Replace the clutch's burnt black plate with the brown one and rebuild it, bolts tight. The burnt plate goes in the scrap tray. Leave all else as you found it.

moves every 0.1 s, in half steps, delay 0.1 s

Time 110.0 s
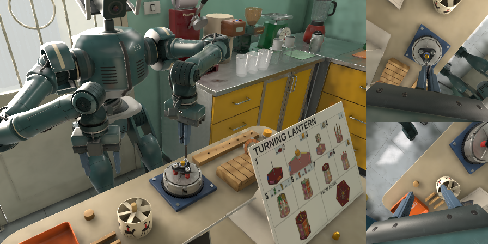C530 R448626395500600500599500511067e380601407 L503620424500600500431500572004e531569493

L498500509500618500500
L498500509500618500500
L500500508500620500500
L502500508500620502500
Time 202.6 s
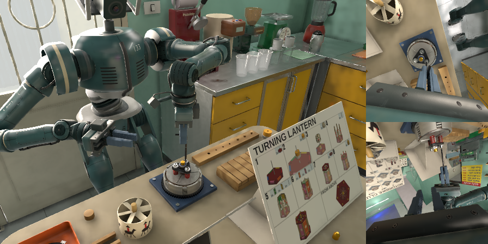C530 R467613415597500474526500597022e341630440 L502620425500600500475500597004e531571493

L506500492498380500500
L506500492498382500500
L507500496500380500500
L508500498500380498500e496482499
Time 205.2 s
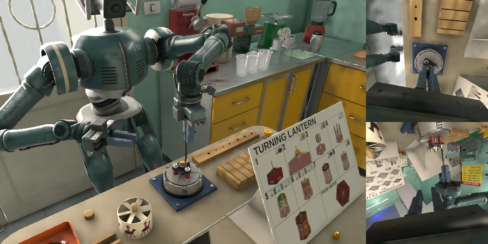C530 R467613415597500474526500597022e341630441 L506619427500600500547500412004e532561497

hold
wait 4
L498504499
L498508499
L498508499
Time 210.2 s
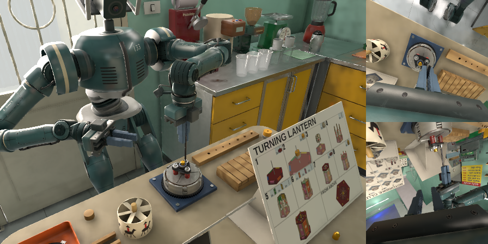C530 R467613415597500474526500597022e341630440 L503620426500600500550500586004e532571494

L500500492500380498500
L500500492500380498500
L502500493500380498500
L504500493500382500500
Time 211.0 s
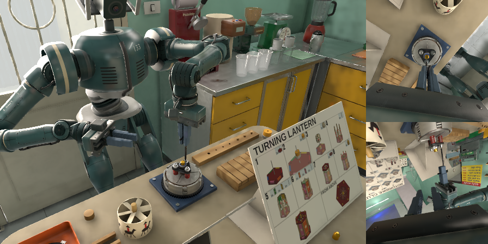C530 R467613415597500475525500597022e341630440 L504620424500600500406500534004e530568493

L508500500500380500500
L509500502500380500500e501486506
L507500504500382498500e502482510
L506498507500382498500
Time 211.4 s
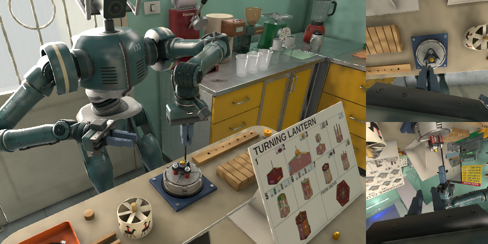C530 R467613415597500475525500597022e341630440 L505620424500600500414500449004e531566494

L506500507500380500500
L504500507500380500500
L502500508500380500500
L500500508500380500500
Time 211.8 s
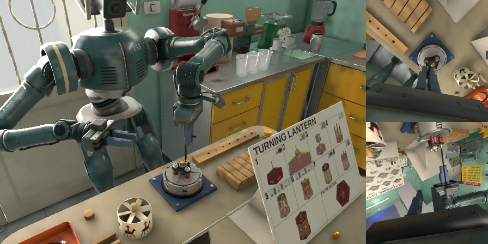C530 R467613415597500475525500597022e341630440 L506620425500600500483500401004e531563496

L500500508500390498500
L499500504500430500500
L498502500500472500500
L500506500
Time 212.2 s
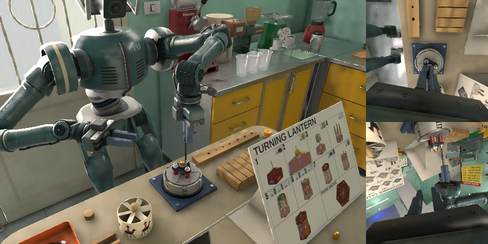C530 R467613415597500475525500597022e341630440 L506620427500600500546500411004e531561496

L500508500
L500506500
L500506500
L500506500
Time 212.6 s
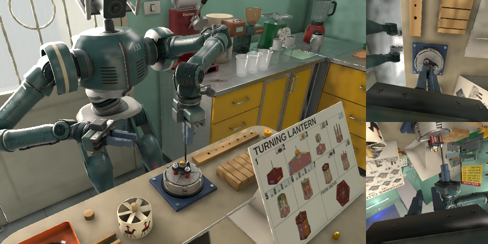C530 R467613415597500475525500597022e341630440 L506621427500600500546500411004e531562496

hold
hold
L501500496500550500500
L502500493500600500500e499510494
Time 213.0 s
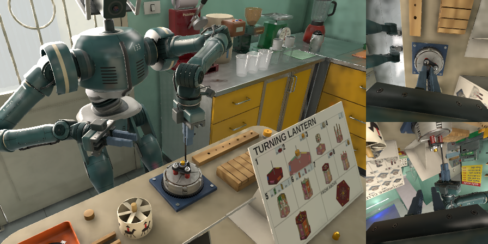C530 R467613415597500475525500597022e341630440 L506622427500600500543500410004e532562496

L500502492500620502500
L500502492500620500500
L496502493500622500500
L496502493500622500500
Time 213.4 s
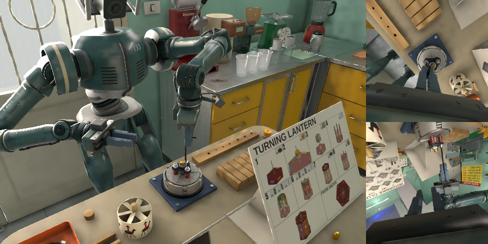C530 R467613415597500474526500597022e341630440 L506622425500600500459500409004e531565495

L494500493500622502500
L493500496500620502500
L491500496500622500500
L491500498500622500500
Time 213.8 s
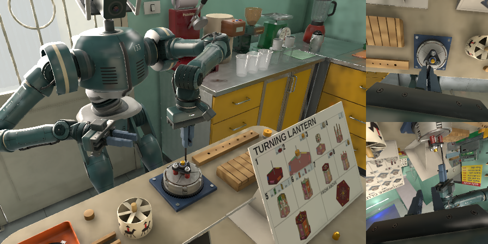C530 R467613415597500474526500597022e341630440 L505622424500600500403500474004e531568493

L492500500500622502500
L492500502500622502500
L493500504500622502500e503500503
L493500506500622502500
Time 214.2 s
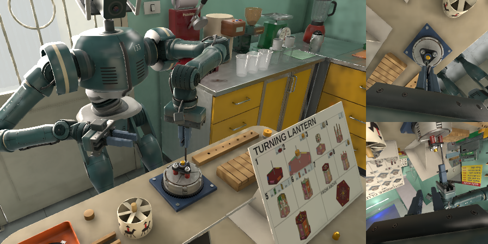C530 R467613415597500475525500597022e341630440 L503622424501600500420500559004e531570493

L496500507500620502500
L496500507500620502500
L498500509500622502500
L500500508500622502500
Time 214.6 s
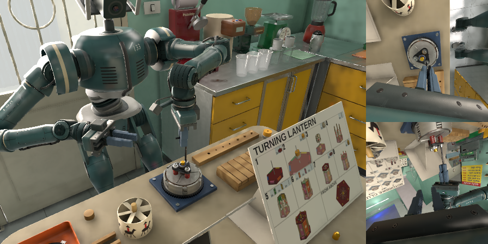C530 R467613415597500475525500597022e341630440 L502622425501600500495500600004e532572494

L502500508500622502500
L504500507500622502500
L505500505500622502500
L505500505500622500500
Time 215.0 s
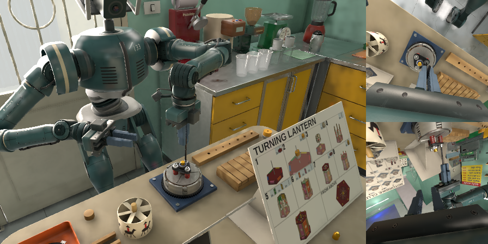C530 R467613415597500475525500597022e341630440 L503622427500600500575500566004e534574495

L507500502500620500500
L506500500500612500500
L504494499
L500488500500504500500
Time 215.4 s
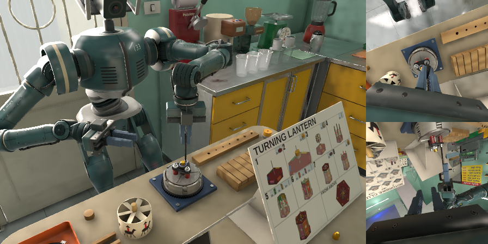C530 R467613415597500475525500597022e341630440 L505622428500600500600500491004e534575495

L496486499500446500500
L493492498500406500500
L493500498500388500500e496486499
L493502496500386498500
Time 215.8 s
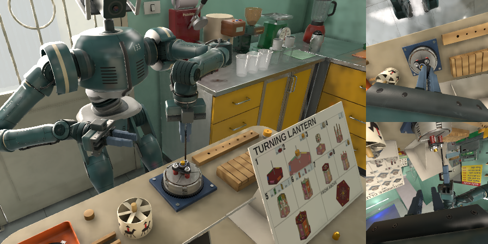C530 R467613415597500474526500597022e341630440 L504620427500600500593500536004e534573495

L495500495500386498500
L495500495500384500500
L498500492498384500500
L498500492498386499500
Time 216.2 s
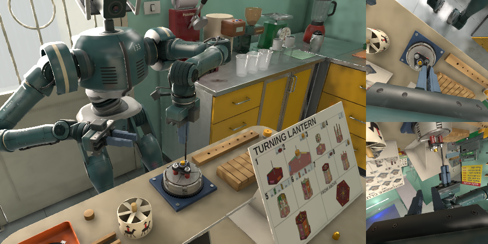C530 R467613415597500474526500597022e341630440 L502620426500600500535500594004e532571494

L500500492500386498500
L502500493500384500500
L504500493500384500500
L505500495500384500500
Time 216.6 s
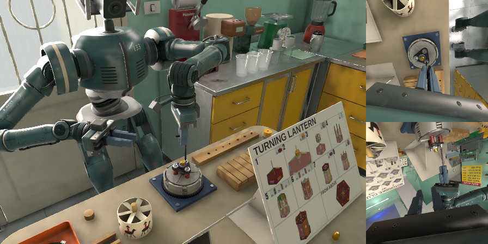C530 R467613415597500474526500597022e341630440 L503620425500600500454500589004e531570493

L505500495500386498500
L507500496500386498500e496484501
L508498498500386500500
L508498500498386500500
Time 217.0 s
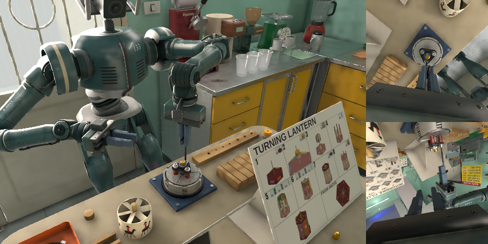C530 R467613415597500475525500597022e341630441 L504620424500600500403500525004e530567493

L509500502500384498500
L509500502500384498500
L507500502500386500500
L505500505500394500500
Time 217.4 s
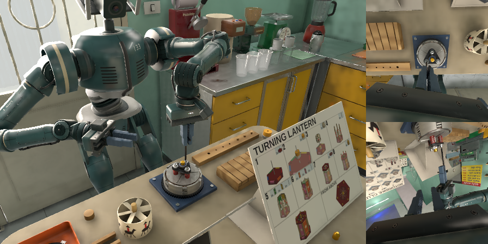C530 R467613415597500474525500597022e341630441 L505620424500600500417500444004e531565494

L503502505500432500500
L500502502500474500500
L500504500
L500506500
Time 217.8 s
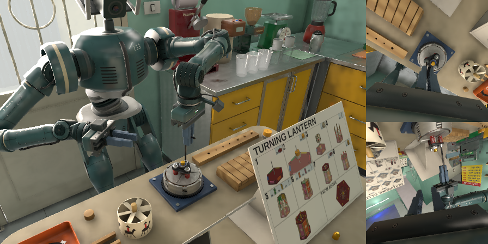C530 R467613415597500475525500597022e341630441 L506621425500600500446500416004e531565495

L500508500
L500508500
hold
hold
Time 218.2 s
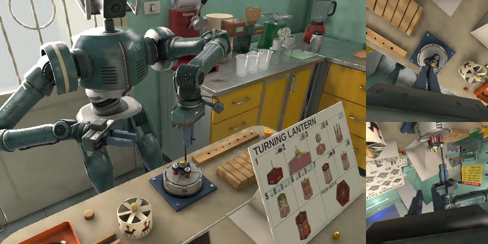C530 R467613415597500475525500597022e341630441 L506622425500600500446500416004e531565495

hold
L497500497500544500500
L495500495500590500500
L493500496500610500500
